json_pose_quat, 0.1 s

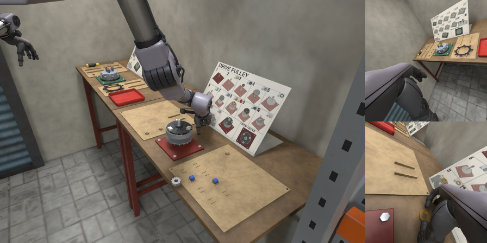R 418 -444 -9, 0 -1 -100, 100 -8 0, 17, tips 16 24 108, 23 68 109, 5 44 74, -11 40 66, -27 38 59. L 593 425 260, 0 0 -100, -100 0 0, 96, tips 15 12 123, 26 -105 124, 5 -106 125, -16 -106 122, -40 -102 103. Base. Camera -541 -424 594, 86 5 -50, 6 -100 0
{"right": {"position": [0.418, -0.444, -0.009], "rotation": [0.002, 0.735, 0.678, -0.001], "gripper": 0.017, "thumb": [0.016, 0.024, 0.108], "index": [0.023, 0.068, 0.109], "middle": [0.005, 0.044, 0.074], "ring": [-0.011, 0.040, 0.066], "little": [-0.027, 0.038, 0.059]}, "left": {"position": [0.593, 0.425, 0.260], "rotation": [0.000, 0.707, -0.707, 0.000], "gripper": 0.096, "thumb": [0.015, 0.012, 0.123], "index": [0.026, -0.105, 0.124], "middle": [0.005, -0.106, 0.125], "ring": [-0.016, -0.106, 0.122], "little": [-0.040, -0.102, 0.103]}, "base": [0.000, 0.000, 0.000]}

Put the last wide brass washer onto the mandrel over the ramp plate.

{"right": {"position": [0.417, -0.444, -0.009], "rotation": [0.002, 0.735, 0.678, -0.002], "gripper": 0.013, "thumb": [0.016, 0.026, 0.108], "index": [0.023, 0.063, 0.109], "ring": [-0.011, 0.039, 0.066], "little": [-0.027, 0.038, 0.060]}, "left": {"position": [0.592, 0.425, 0.260]}}
